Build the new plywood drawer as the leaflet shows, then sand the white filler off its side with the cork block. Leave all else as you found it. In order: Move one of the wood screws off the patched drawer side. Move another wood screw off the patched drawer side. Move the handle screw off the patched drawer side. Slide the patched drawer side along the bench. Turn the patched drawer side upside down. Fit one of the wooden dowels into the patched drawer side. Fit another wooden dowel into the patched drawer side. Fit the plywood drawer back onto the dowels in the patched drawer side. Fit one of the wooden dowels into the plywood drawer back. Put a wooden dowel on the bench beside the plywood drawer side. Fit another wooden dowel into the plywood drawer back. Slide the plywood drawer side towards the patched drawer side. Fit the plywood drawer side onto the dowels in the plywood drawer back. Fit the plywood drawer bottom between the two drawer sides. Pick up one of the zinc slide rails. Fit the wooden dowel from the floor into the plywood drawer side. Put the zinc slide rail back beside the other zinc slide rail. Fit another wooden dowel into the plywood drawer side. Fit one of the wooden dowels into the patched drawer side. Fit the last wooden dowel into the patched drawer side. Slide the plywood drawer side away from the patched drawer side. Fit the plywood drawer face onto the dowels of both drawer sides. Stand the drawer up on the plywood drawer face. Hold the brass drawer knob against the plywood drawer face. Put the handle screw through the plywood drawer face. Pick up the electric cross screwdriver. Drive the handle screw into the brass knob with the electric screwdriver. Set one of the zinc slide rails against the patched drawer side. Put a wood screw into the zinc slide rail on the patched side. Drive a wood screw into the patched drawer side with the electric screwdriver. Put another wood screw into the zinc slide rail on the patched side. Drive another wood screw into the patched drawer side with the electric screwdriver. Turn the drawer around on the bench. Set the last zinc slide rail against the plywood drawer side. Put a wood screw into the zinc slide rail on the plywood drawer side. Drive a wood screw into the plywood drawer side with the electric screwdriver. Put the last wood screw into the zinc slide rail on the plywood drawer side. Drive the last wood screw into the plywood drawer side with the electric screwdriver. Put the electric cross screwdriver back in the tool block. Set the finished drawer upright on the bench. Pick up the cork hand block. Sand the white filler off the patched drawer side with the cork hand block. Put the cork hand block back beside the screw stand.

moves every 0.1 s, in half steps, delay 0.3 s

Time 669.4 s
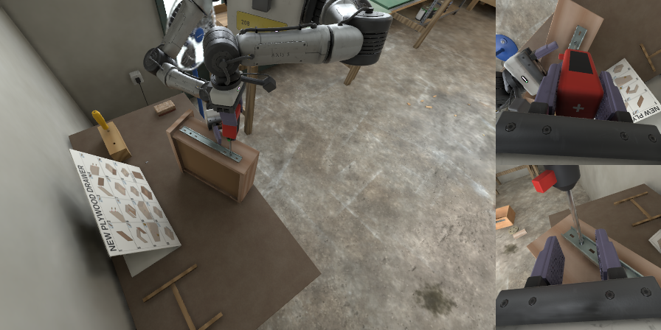C558 R490650369533522408406498465040e414650466 L495613360513599496468500405042e568568382

hold
L499500498500534500500
L498500497498564501500e509502498
L498500497498550501500
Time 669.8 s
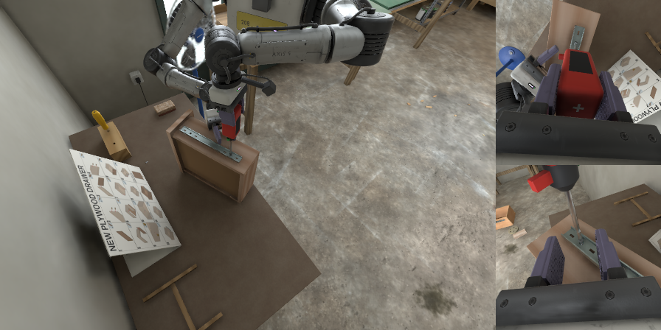C558 R490650369533522408406498465040e414650466 L495613360512599494458500409042e569568382

hold
hold
hold
L499500498500538500500
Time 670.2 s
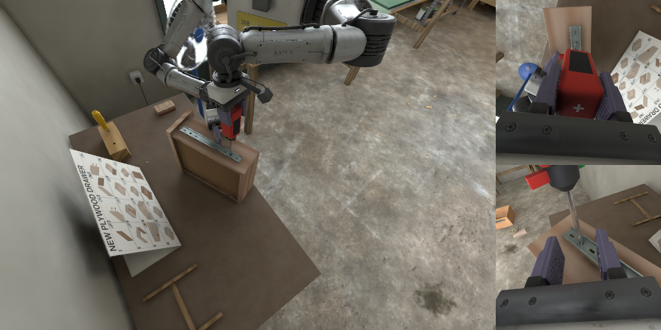C558 R490650369533522408406498465040e414650466 L495613360509599490432499427042e570568382

L496500498498572501500
L497500500498556501500e512502499
hold
hold
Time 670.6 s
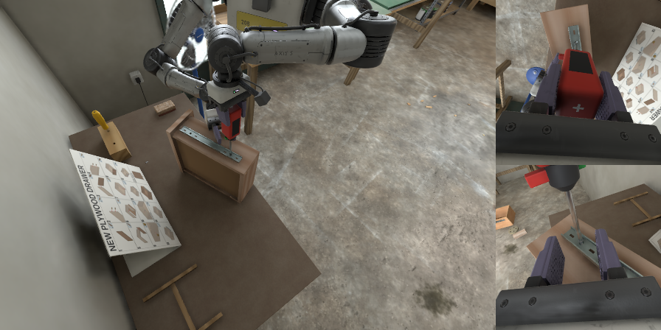C558 R490650369533522408406498465040e414650466 L495613360508599490425499434042e571569382

L500500500500500500500
L500500500500502500500
L502500499500512500500
L503500498500520500500
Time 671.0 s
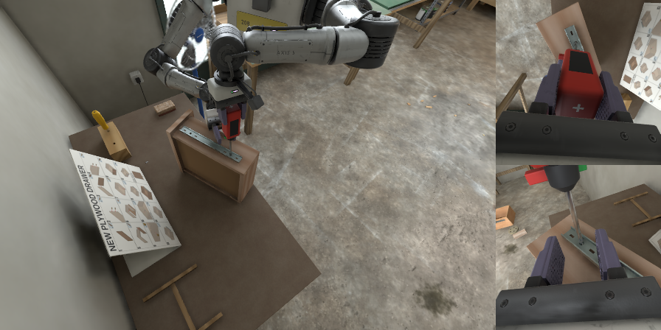C558 R490650369533522408406498465040e414650466 L494613360505599487411498454042e572569382

L503500498500516500500
hold
hold
L498500501
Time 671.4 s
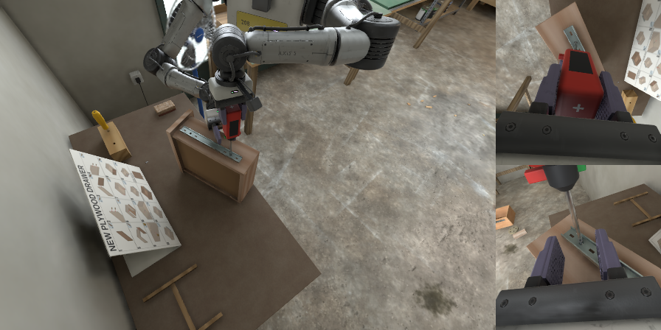C558 R490650369533522408406498465040e414650466 L494613359503599487407498463042e573569381

L497502502
L498504501
L498506501
L500510500
L500512500
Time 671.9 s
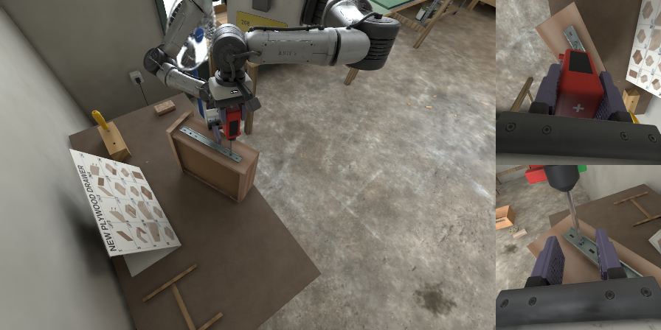C558 R490650369533522408406498465040e414650466 L494613359503599486407498464042e573570381

L500514500
L500516503
hold
L501518502
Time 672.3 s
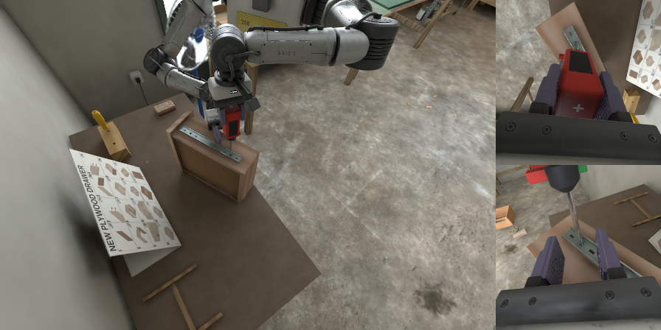C558 R490650369533522408406498465040e414650466 L494613359503599487407498464042e573570381

L501520502
hold
L501520502
hold
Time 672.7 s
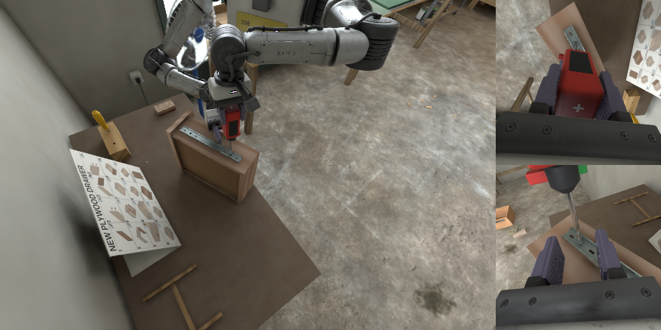C558 R490650369533522408406498465040e414650466 L494614359503599487407498464042e573570381

L501520502
hold
L500520503
hold
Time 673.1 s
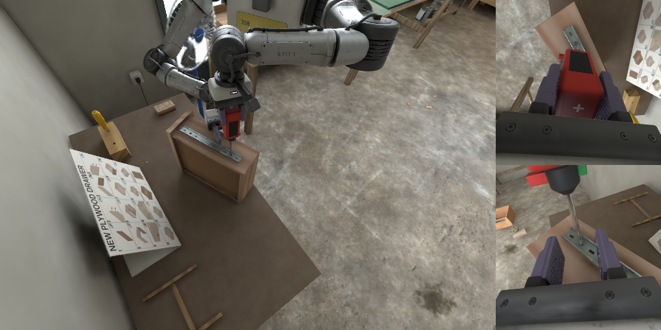C558 R490650369533522408406498465040e414650466 L494614359503599487407498464042e573570381

L501520502
R500502503 L501520502
hold
hold
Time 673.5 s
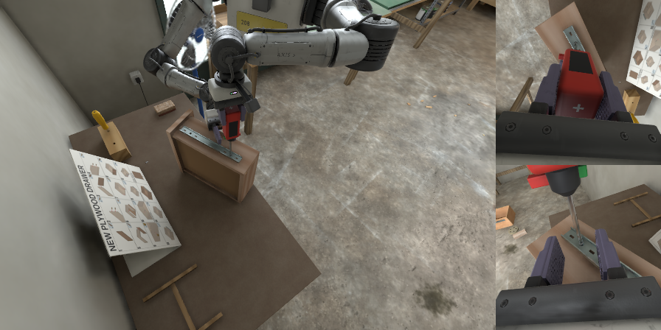C558 R490650369533522408406498465040e414650466 L494614359503599487407498464042e573570381

L500520503
hold
L500520500
hold
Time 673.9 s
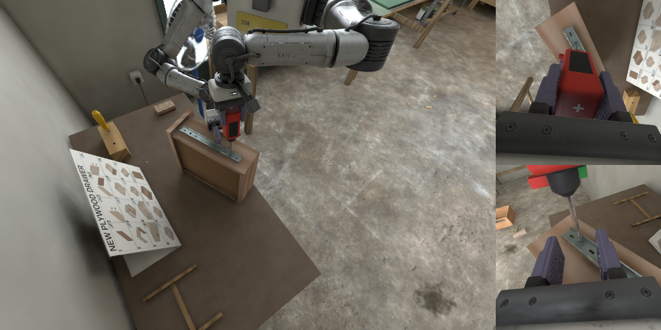C558 R490650369533522408406498465040e414650466 L494615359503599487407498463042e573570381

L501520502
hold
L500522503
hold
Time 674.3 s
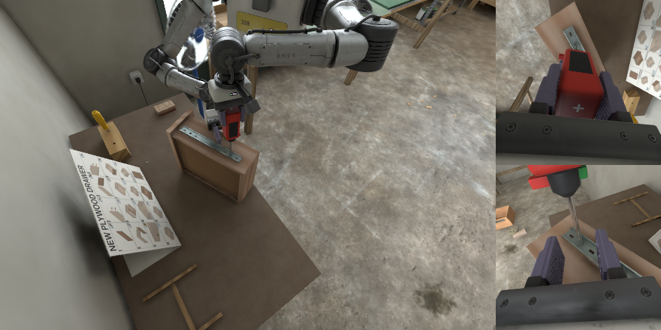C558 R490650369533522408406498465040e414650466 L494615359504599487407499463042e572571381

hold
hold
L501522502
hold
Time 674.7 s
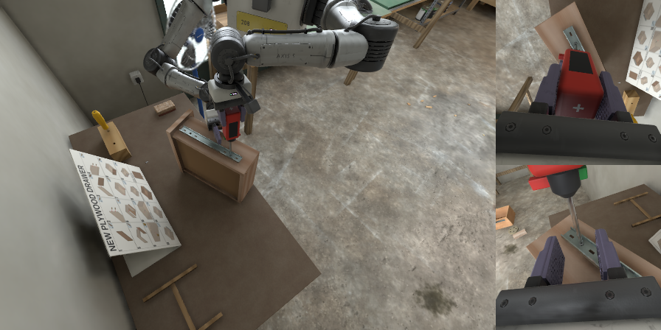C558 R490650369533522408406498465040e414650466 L494615359504599487407499463042e572571381

hold
hold
hold
hold
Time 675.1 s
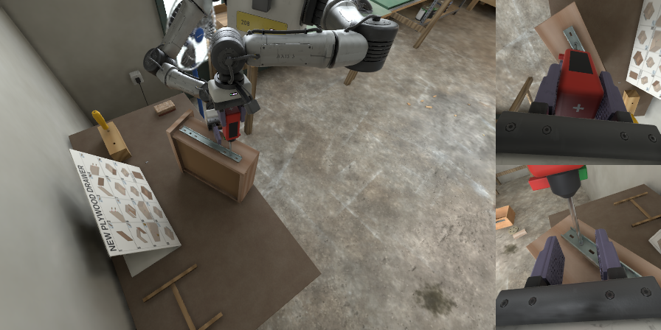C558 R490650369533522408406498465040e414650466 L494615359504599487407498463042e573571381

hold
hold
hold
L500522503
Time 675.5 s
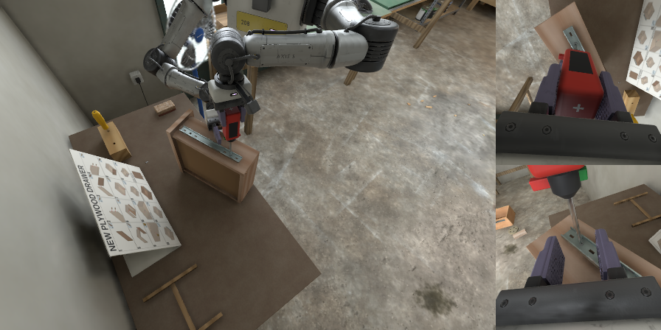C558 R490650369533522408406498465040e414650466 L494615359504599487407498463042e573571381

hold
hold
L501522502
hold
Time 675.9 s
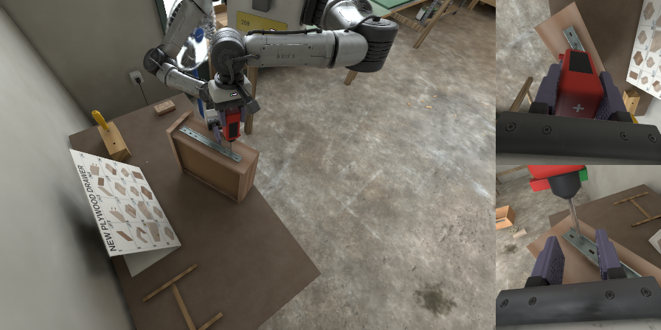C558 R490650369533522408406498465040e414650466 L494615359504599487407498463042e573571381

L501524502
hold
hold
hold
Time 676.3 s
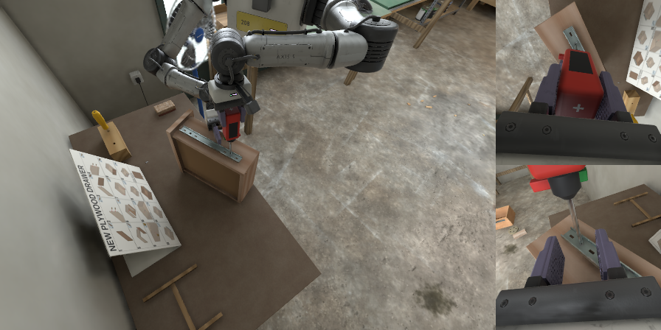C558 R490650369533522408406498465040e414650466 L494615359504599487407498463042e573571381

L500524503
L500526503
hold
hold
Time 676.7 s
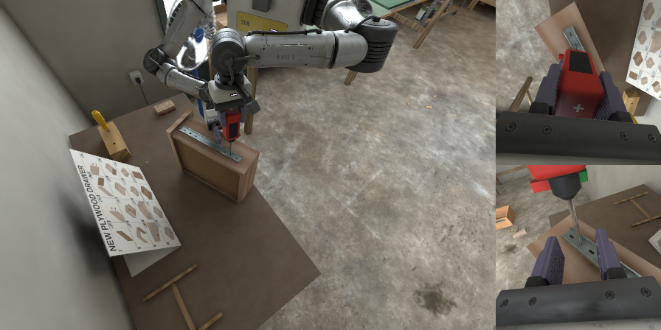C558 R490650369533522408406498465040e414650466 L494615359504599487407498463042e573571381

hold
L501528502
hold
hold
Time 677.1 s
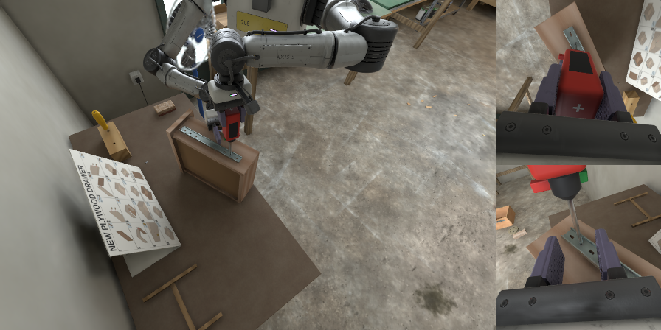C558 R490650369533522408406498465040e414650466 L494615359504599487407499462042e572571381

hold
hold
hold
hold
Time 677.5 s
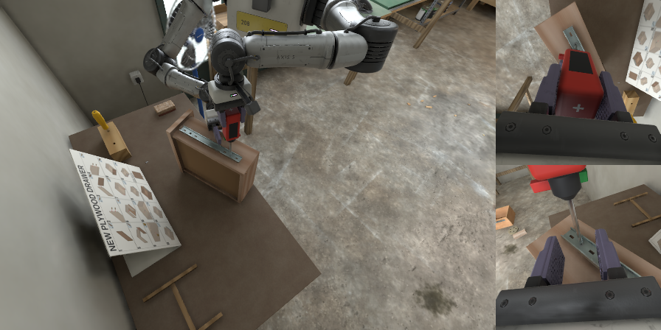C558 R490650369533522408406498465040e414650466 L494615359504599487407499462042e572571381

hold
L501518504
L501506504
L501496502
L502486499
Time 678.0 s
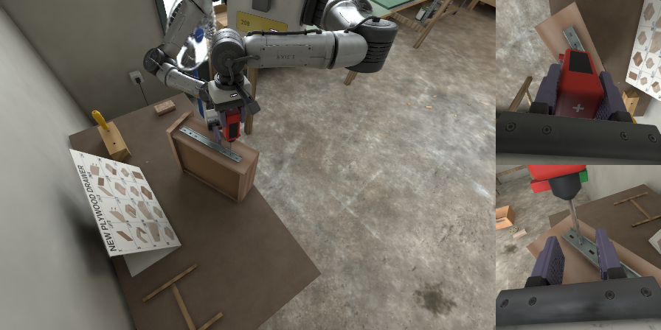C558 R490650369533522408406498465040e414650466 L494615359504599487407499462042e572571381

L502476499e501482504
L500474500
L500482500
hold
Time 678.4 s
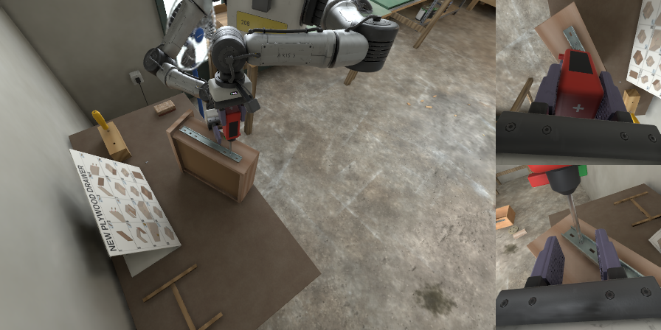C558 R490650370533522408406498465040e414650466 L494614359503599487407498464042e573571381

L500498500
hold
R500498500
R500486500
R493476500503502500480
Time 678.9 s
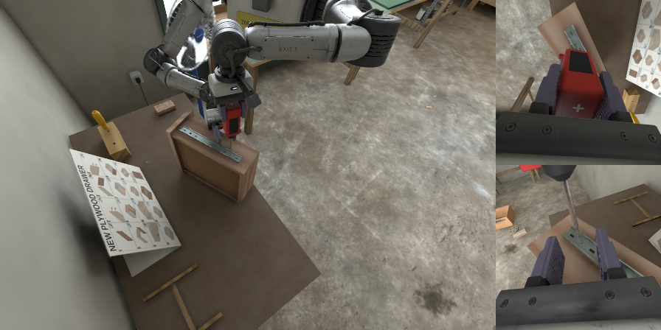C558 R490650370533522408406498465040e414650466 L494611359503599487407498464042e573568382

R464478509512510496500
R431486521520518493500e459480522
R405496530526522491500e448478538
R396502531529524489500
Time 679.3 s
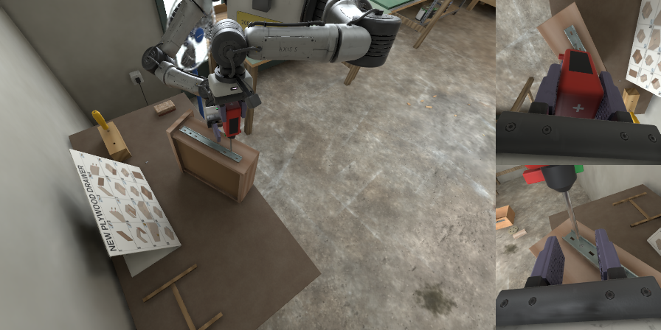C558 R489647370532524408406499467040e413648465 L494611359503599487407498464042e573568382

R394504531529526489500
R393506534530528490500
R392506535532526489500
R394506535532526489500
